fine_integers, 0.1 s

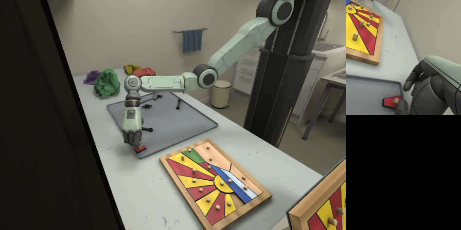R 761 -54 44, 2 3 -100, 51 86 4, 10, tips 22 36 129, 23 77 130, 8 52 89, -13 49 79. Base. Camera 940 547 566, -44 -73 -53, -85 52 -2
76139,-5382,4368,8337,30168,572,978,2202,3581,12860,2344,7699,13000,812,5237,8929,-1342,4863,7939,0,0,0

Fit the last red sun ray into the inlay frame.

76063,-5273,3855,8357,30160,563,952,2275,3628,12909,2333,7690,12991,809,5230,8963,-1341,4797,7891,8,1,4
